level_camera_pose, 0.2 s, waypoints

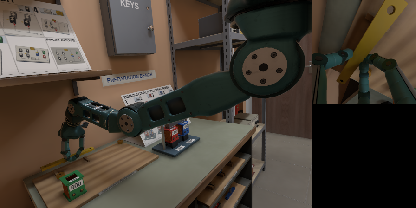R -393 323 673, -19 98 -5, 71 11 -69, 13, tips 0 -32 151, 5 3 152, -5 3 152. Base. Camera 1203, -2 20 98, 99 11 0
R402581418481598495571511431013t500500500i500500500m500500500 B500500500

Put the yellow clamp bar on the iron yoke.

R404580418474597499568517428026t500524490i470482474m529484475
